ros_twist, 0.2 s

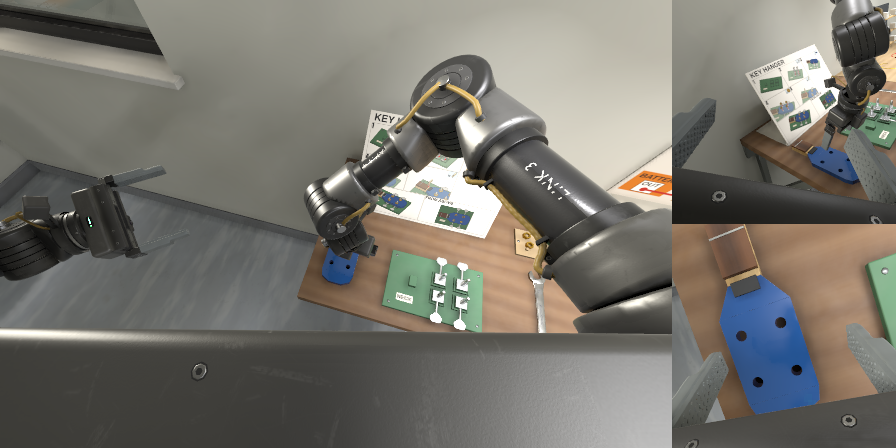R 426 -41 93, 31 -14 -94, -37 -93 1, 102. L 379 296 356, 47 -88 -7, -83 -41 -39, 110. Base. Camera 117 1 744, 50 0 -87, 1 -100 0

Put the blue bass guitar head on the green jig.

right_twist: {linear: {x: 0.037, y: 0.090, z: -0.003}, angular: {x: 0.05, y: 0.04, z: 0.32}}
right_gripper: {position: 0.102}
left_twist: {linear: {x: 0.000, y: 0.000, z: 0.000}, angular: {x: 0.00, y: 0.00, z: 0.00}}
left_gripper: {position: 0.110}
cmd_vel: {linear: {x: 0.000, y: 0.000}, angular: {z: 0.00}}
